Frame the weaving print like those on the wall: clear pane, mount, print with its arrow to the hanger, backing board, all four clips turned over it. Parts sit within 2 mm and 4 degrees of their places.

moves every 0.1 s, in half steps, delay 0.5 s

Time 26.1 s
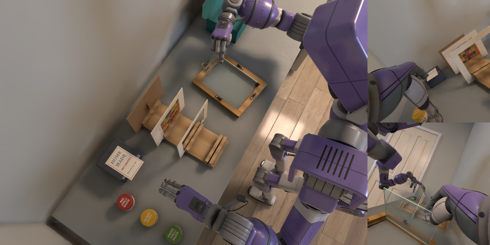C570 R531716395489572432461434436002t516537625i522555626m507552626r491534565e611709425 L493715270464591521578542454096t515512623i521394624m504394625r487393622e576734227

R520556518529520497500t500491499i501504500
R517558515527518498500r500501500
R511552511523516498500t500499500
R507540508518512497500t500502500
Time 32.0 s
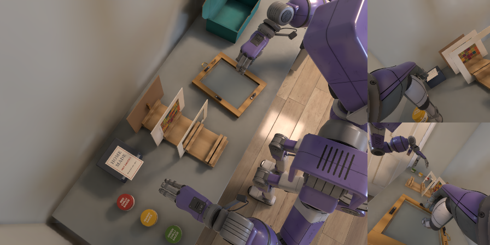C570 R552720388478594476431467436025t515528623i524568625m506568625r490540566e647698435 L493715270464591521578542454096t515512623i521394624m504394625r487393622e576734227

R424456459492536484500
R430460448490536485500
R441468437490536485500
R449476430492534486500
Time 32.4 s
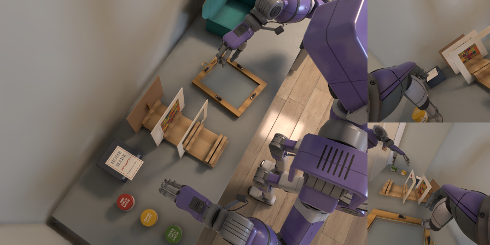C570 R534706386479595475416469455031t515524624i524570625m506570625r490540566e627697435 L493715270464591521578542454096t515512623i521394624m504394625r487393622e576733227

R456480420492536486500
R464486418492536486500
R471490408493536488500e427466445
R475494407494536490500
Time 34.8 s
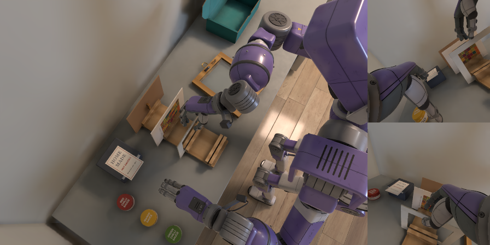C570 R502704323480594472414498552021t515529624i524565625m506565625r490540566e567672391 L493715270464591521578542454096t515512623i521394624m504394625r487393622e576734227

Rt499505500i499495500m500496500
Rt499505500i499495500m500496500
Rt499500500i500499500m500495500
Rt500500499m500495500
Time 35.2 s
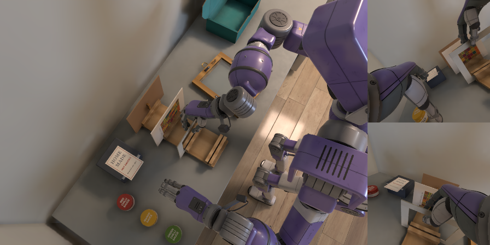C570 R502710323480594472415497552010t515534624i524558625m506560625r490540566e567671391 L493715270464591521578542454096t515512623i521394624m504394625r487393622e576734227

Rt501511497i499494498m500498499
Rt503527489i497487495m499492495r500501498
Rt505539480i495481491m499486490r500500497
Rt505540477i493478489m499483489r500500497
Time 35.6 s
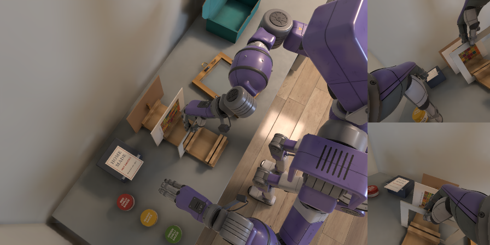C570 R502710323480594472415498552001t515538625i524554626m506555625r490540566e567671391 L493715270464591521578542454096t515512623i521394624m504394625r487393622e576734227

Rr500500497
Rt506538478r500500497
Rr500495501
Rr500496501
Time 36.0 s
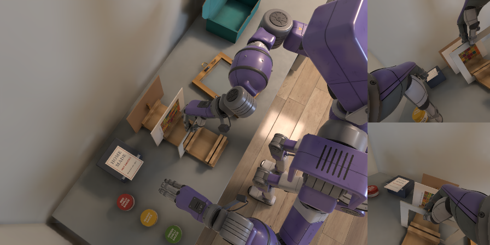C570 R502710323480594472415498552000t515540625i525553626m506553625r490540565e567671391 L493715270464591521578542454096t515512623i521394624m504394625r487393622e576734227

Rr500496502
Rr500497503
hold
hold
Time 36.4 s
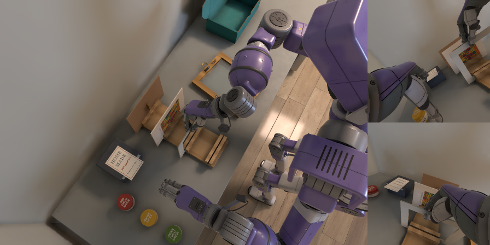C570 R502710323480594472415498552000t515541624i525552626m505553625r490540561e567671391 L493715270464591521578542454096t515512623i521394624m504394625r487393622e576734227

hold
hold
hold
hold
R498478501e502474499
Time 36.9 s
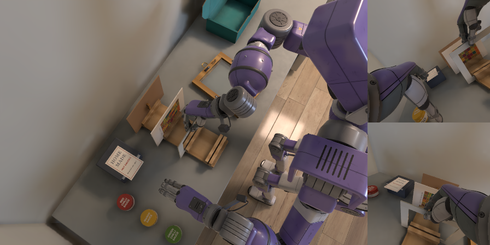C570 R502710323480594472415498553000t515541624i525552626m505553625r490533565e567671391 L493715270464591521578542454096t515512623i521394624m504394625r487393622e576734227

R499456503500498500500e507448502 Le505496502
R498440507501496502500e509446507
R501438514500490500500e515458516
R503438535502480499500
R506430560503470501500
R509430574501464502500
R510436580501462504500
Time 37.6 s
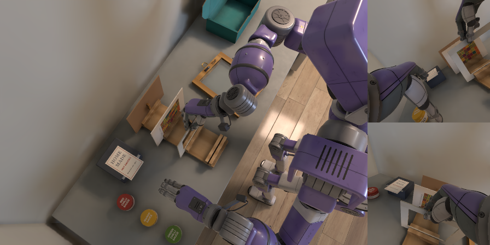C570 R501706323480594472415498552000t515541624i525552626m505553625r490533565e567666391 L493715270464591521578542454096t515512623i521394624m504394625r487393622e576734227

R511448579500462506500
R513458577498462507500
R518468579495462508500
R522476577495462510500
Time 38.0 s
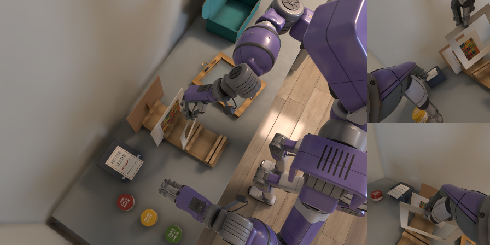C570 R502692330483594471409497541000t515541624i525552626m505553625r490533565e572659398 L493715270464591522578542454096t515512623i521394624m504394625r487393622e577733227

R528488573496464512500
R535496568495464515500
R542508565493464516500
R551518564494466517500
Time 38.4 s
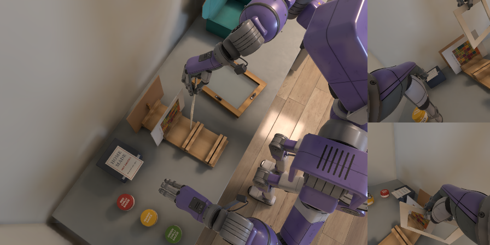C570 R505681346488594467401493515000t515541624i525552626m505553625r490533565e582660413 L493715270464591522578542454096t515512623i521394624m504394625r487393622e577733227

R557526559494466517500
R563532551493468520500
R573544549492470523500
R582552545490472523500
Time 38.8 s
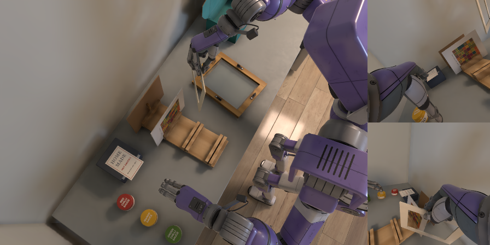C570 R510677361490591461402484490000t515541624i525552626m505553625r490533565e594669424 L493715270464591522578542454096t515512623i521394624m504394625r487393622e577733227

R588558539490478523500e612556517
R590562534492484524500
R589562525494490524500
R587564520493494522500
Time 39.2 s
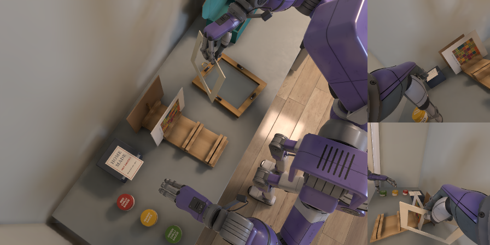C570 R522682373488588453410470468000t515541624i525552626m505553625r490533565e609681432 L493715270464591522578542454096t515512623i521394624m504394625r487393622e577733227

R569560512496498517500
R548552507498500511500
R524530501
R509512501
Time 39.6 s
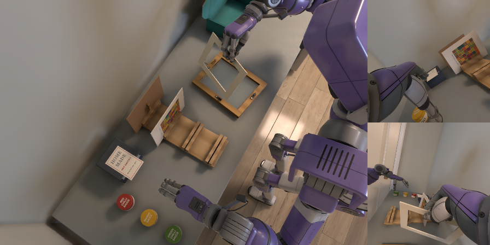C570 R539693381480582446422453458000t515541624i525552626m505553625r490533565e632693436 L493715270464591522578542454096t515512623i521394624m504394625r487393622e577733227

hold
hold
R501512497495504498500
R502524495490510497500
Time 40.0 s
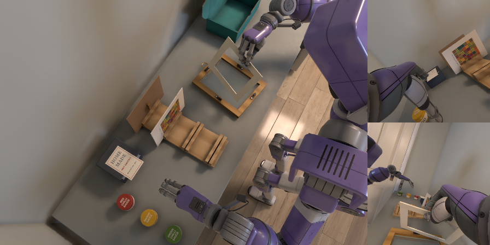C570 R553704384471577443430442458000t515541624i525552626m505553625r490533565e653696434 L493714270464591522578542454096t515512623i521394624m504394625r487393622e577733227

R502532495492508497500
R499530498
R496528500
R494524500500496500500
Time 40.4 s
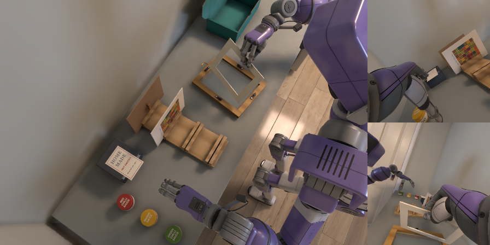C570 R554706384470577443430442458000t515541624i525552626m505553625r490533565e655696434 L493715270464591521578542454096t515512623i521394624m504394625r487393622e577733227

R485516499500484500500e463526499
R474506499500472500500e435534499
R466502496500468500500e418536498
R465500492500468500500
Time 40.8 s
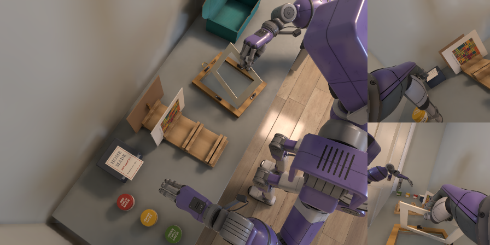C570 R554711383469574441428441464000t515541624i525552626m505553625r490533565e657698433 L493715270464591521578542454096t515512623i521394624m504394625r487393622e577733227

R469500491500474500500
R476500492500482500500
R488504496500490500500
R496504500
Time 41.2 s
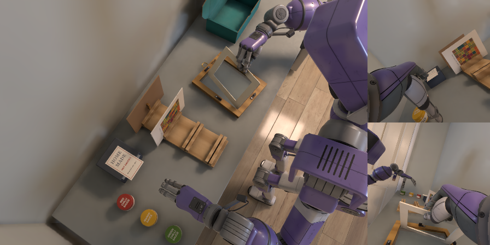C570 R551715383475574438432441457000t515541624i525552626m505553625r490533565e650703433 L493714270464591521578542454096t515512623i521394624m504394625r487393622e577733227

hold
hold
hold
hold
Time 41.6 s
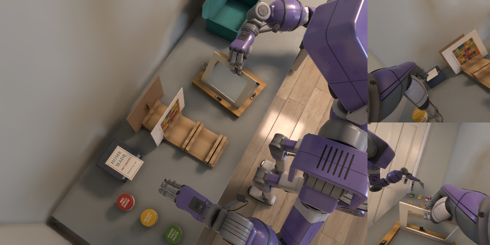C570 R545715381488574434441441445000t515541624i525552626m505553625r490533565e635708431 L493715270464591521578542454096t515512623i521394624m504394625r487393622e577733227

R499502498t504528486i495485493m500488493
Rt501509497i499495498m500496498
R500500500503500501500t500499500i500501500m499500500
R503500503507500502500t500499500i500501500m499501500
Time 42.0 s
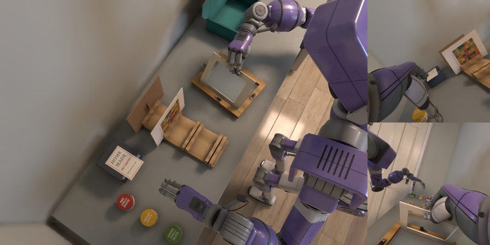C570 R545715381489574434442441444000t515541624i525552626m505553625r490533565e634709431 L493715270464591521578542454096t515512623i521394624m504394625r487393622e577733227

R508504505513502501500t500499500i499502500m500502500
R513510510518504502500t500499500i500502500m500502500
R519518516525506503500t500494499i501509500m500506499r500501500
R522524519527508504500t500488499i500512500m500511500r500504500
R525536520529508504500t500485499i500515499m501516500r500505501
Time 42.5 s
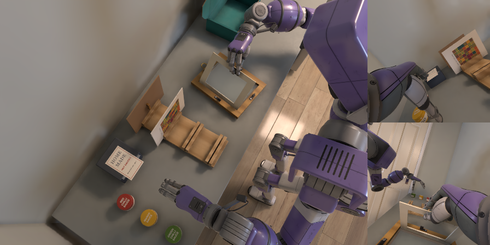C570 R545715381488574434442441444000t515539625i525553626m505554625r490533565e634709431 L493715270464591521578542454096t515512623i521394624m504394625r487393622e577733227

R522546519529508504500t500489500i498510499m501511500r500505501
R522556517527506504500m501505500
R518556514525506503500i499502500
R514554509522504502500e524490501
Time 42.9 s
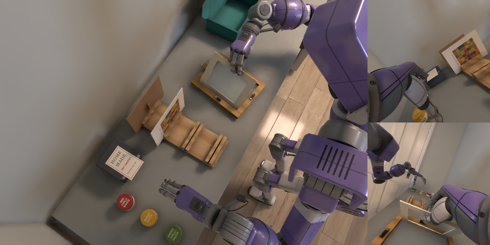C570 R547718383486582444442448438005t515537625i525557626m505557625r490534565e638706432 L493715270464591521578542454096t515512623i521394624m504394625r487393622e577733227

R509542507516504502500
R507530508509502501500
R507520508
R509510512
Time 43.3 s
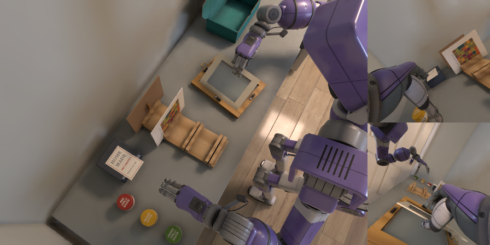C570 R552727388480591463439459432034t515522624i524571625m506572625r490539566e646702433 L493715270464591521578542454096t515512623i521394624m504394625r487393622e577733227

R512504515
R511502511
R507502506t500498501
R497502499
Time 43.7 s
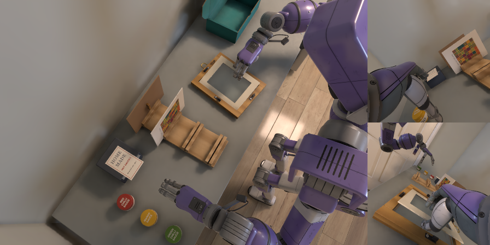C570 R554736390478594474438466429035t515522624i524572625m506572625r490540566e650701433 L493715270464591521578542454096t515512623i521394624m504394625r487393622e576733227

R493502492t500497501
R489502487
R488502485t500498500
R489494489
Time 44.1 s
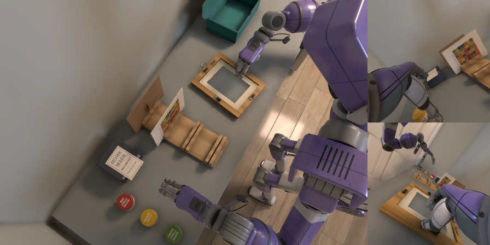C570 R556738393478594475438467429033t515524624i524572625m506572625r490540566e652700433 L493715270464591521578542454096t515512623i521394624m504394625r487393622e576733227

R495482493t500499500
R500466500
R504462505t500501500
R504474505
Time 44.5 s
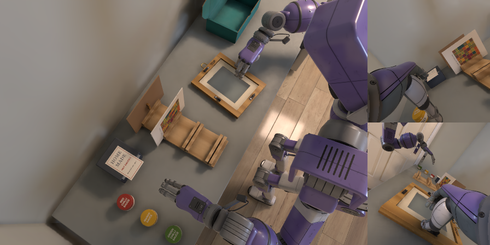C570 R555737392479594475438467429035t515522625i524572625m506572625r490540566e651701433 L493715270464591521578542454096t515512623i521394624m504394625r487393622e577733227

R503490501
hold
hold
R489480500500504500500t500503500i500498500m500498500
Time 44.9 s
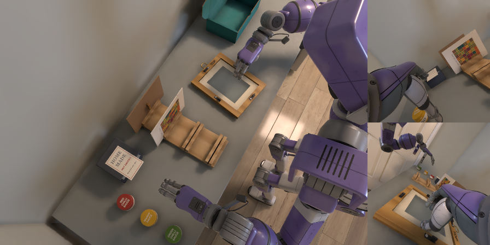C570 R554734391479594475438467429036t515521624i524572625m506572625r490540566e650700434 L493715270464591521578542454096t515512623i521394624m504394625r487393622e576733227

R477462501497508499500t500505499
R451450502493516494500t501515497i499493499m500494499r500501498
R430450502490526491500t500503500i500499500m500499500r500501500e438498505
R414448499487530490500t499496501e424494504
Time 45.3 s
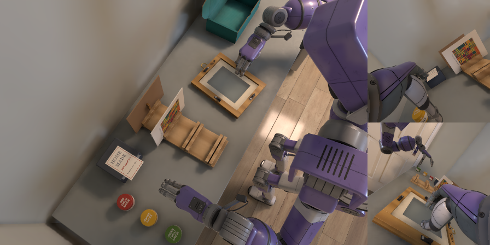C570 R555731391479594475438467429035t515522624i524572625m506572625r490540566e650699434 L493715270464591521578542454096t515512623i521394624m504394625r487393622e576733227

R407444498487532490500m500502501r500500501
R410446494489532489500
R408446491489534489500
R409446486491536488500
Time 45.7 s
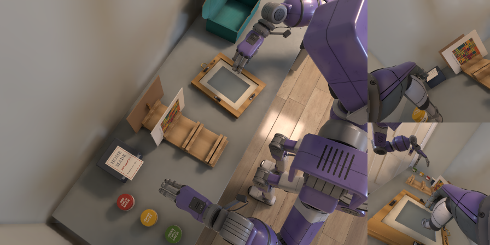C570 R550724391479594474433466434026t516528624i523569625m506569625r490540566e646699435 L493715270464591521578542454096t515512623i521394624m504394625r487393622e576733227

R412448483493534488500
R414448473493534488500
R418452465493534488500
R424456452496536489500
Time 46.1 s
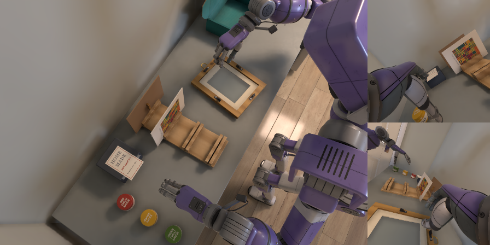C570 R532713391480593470418468453030t515524624i524569625m506569625r490541566e629697435 L493715270464591521578542454096t515512623i521394624m504394625r487393622e577733227

R426462441496536489500
R435470431496536489500e419458452
R441476420496536489500
R449484413496536491500
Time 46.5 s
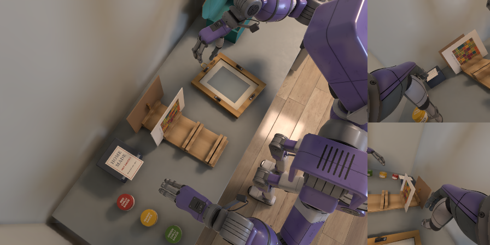C570 R513702387482593469406474476030t515524625i524569625m506569625r490541566e610692431 L493715270464591521578542454096t515512623i521394624m504394625r487393622e577733227

R451490407496536491500
R455496406495536491500
R459500406495536491500e438470417
R460506404495536493500
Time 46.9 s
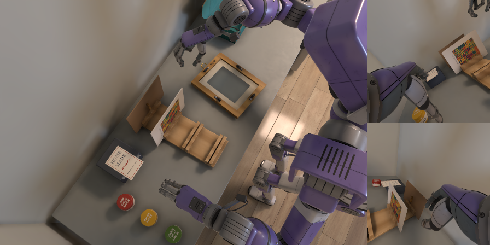C570 R498694375483594470402482501030t515524625i524569625m506569625r490541566e592684422 L493715270464591521578542454096t515512623i521394624m504394625r487393622e577733227

R463508409495534493500e451470407
R472518427494526496500e465472426
R481526452497518497500e482476453
R492520479497510499500e491490478
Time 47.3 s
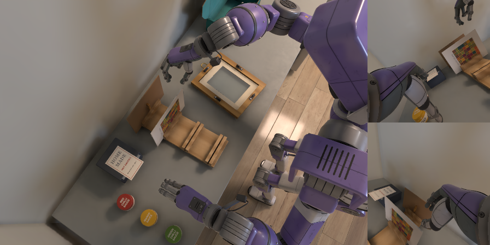C570 R488692357482594472404490526030t515524625i524569625m506569625r490541566e576677408 L493715270464591521578542454096t515512623i521394624m504394625r487393622e577733227

Re497496493
hold
hold
R500530496t500504500i500498500m500497500e502500506
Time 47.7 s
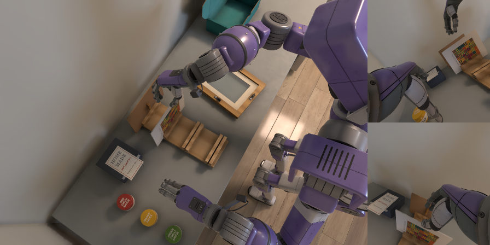C570 R481694339481594472412496548030t515524625i524569625m506569625r490541566e566671389 L493715270464591521578542454096t515512623i521394624m504394625r487393622e577733227

R500562494t500507500i500496500m500495500e504502509
R500572494i500496500m500495500e503504507
R499558496t500505500i500496500m500495500e501510504
R499536498t500504500i500496500m500495500
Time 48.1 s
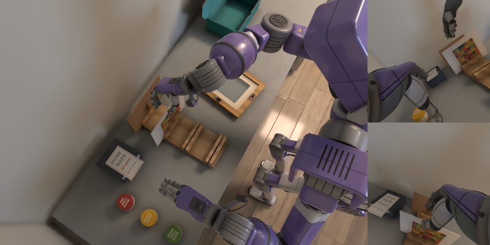C570 R480696336480594472415497552030t515524625i524569625m506569625r490541566e565670387 L493715270464591521578542454096t515512623i521394624m504394625r487393622e577733227

Rt500505500i500496500m500495500
R500502500t500505500i500496500m500494500
Rt500505500i500496500m500494500
Rt500505500i500495500m500494500
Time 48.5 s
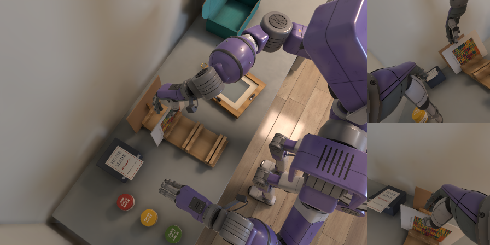C570 R480706335480594472414497552021t515530625i524566625m506565625r490541566e566670388 L493715270464591521578542454096t515512623i521394624m504394625r487393622e576734227

Rt500505500i500495500m500494500
Rt500505500i500495500
Rt500500499i500495500m500499499
Rt500500499i500495500
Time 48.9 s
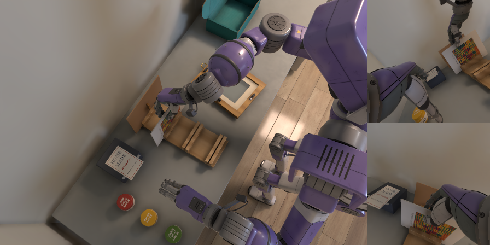C570 R479710335480594472414497552010t515535625i524561625m506559626r490541566e566672388 L493715270464591521578542454096t515512623i521394624m504394625r487393622e577733227

Rt502518493i498494497m499491495r500500499
Rt504533485i497489494m498484492r500500497
Rt506542477i496484491m498480489
Ri496482491m497480488r500500497
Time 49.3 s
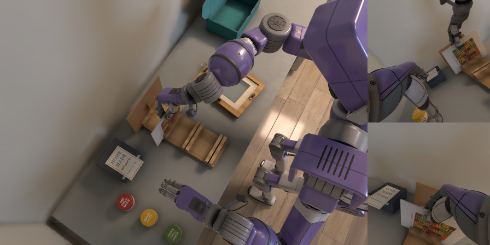C570 R479710335480594472414497552001t515539625i524555625m507554627r490541566e566672388 L493715270464591521578542454096t515512623i521394624m504394625r487393622e577733227

Rt505538478m496479487r500500497
Rr500495500
hold
hold
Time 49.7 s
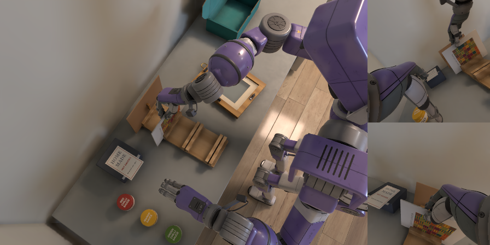C570 R479711335480594472414497552000t515540624i524553625m507553625r490541565e566672388 L493715270464591521578542454096t515512623i521394624m504394625r487393622e577733227

Rr500497502
hold
hold
hold
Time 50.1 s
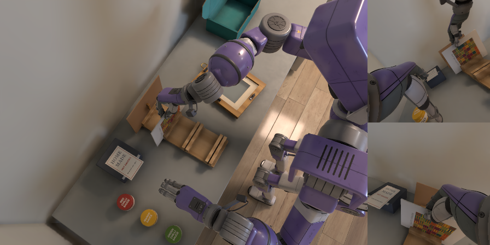C570 R479710335480594472414497552000t515542624i521553625m507553626r490539562e566672388 L493715270464591521578542454096t515512623i521394624m504394625r487393622e577733227

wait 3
R500478500
R499454503
R503440507501496502500e507456508
R507440519501490502500
R519444544503478503500
R529450568501468504500
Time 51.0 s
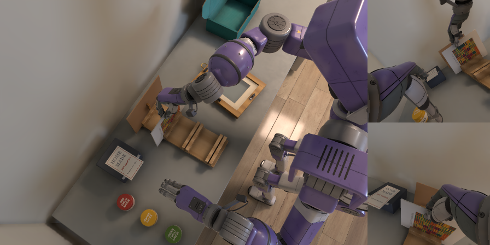C570 R479710335480594472414497552000t515542624i521553625m507553626r490534565e566672388 L493715270464591521578542454096t515512623i521394624m504394625r487393622e577733227

R533456586500464506500
R536462593501462508500e562506594
R539472590500462511500e563512585
R542478585496462512500e570522580
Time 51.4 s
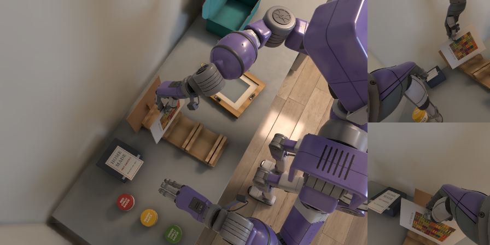C570 R480700337480594472413496549000t515542624i521554625m507553626r490534565e567665390 L493715270464591521578542454096t515512623i521394624m504394625r487393622e577733227

R550490584494462513500
R555498575492462514500
R565510567493464516500
R571514556492466518500
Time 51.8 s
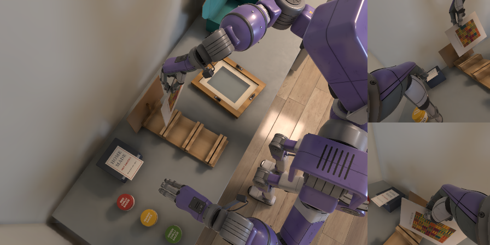C570 R487691352483593469404491526000t515542624i521554625m507553626r490534565e577665407 L493715270464591522578542454096t515512623i521394624m504394625r487393622e577734227

R580522546492466518500
R585526538493466520500
R595530530492468523500
R604532524492470524500e611554526
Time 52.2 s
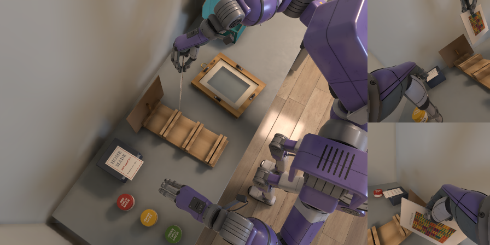C570 R497688369483591461402482501000t515542624i521554625m507552626r490534565e592671423 L493715270464591522578542454096t515512623i521394624m504394625r487393622e577733227

R610536517494474524500e614544518
R613538510494476524500e620536509
R610538502496480523500
R605536500500486522500
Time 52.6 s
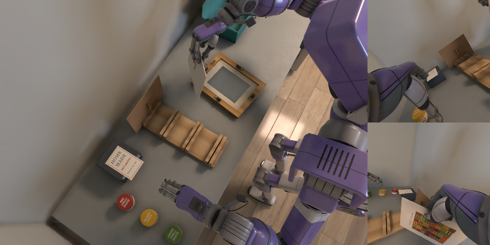C570 R512691379481586452408468479000t515542624i521554625m507552626r490534565e609683432 L493715270464591522578542454096t515512623i521394624m504394625r487393622e577733227

R587540496500490517500
R561536496500492511500
R531526497
hold
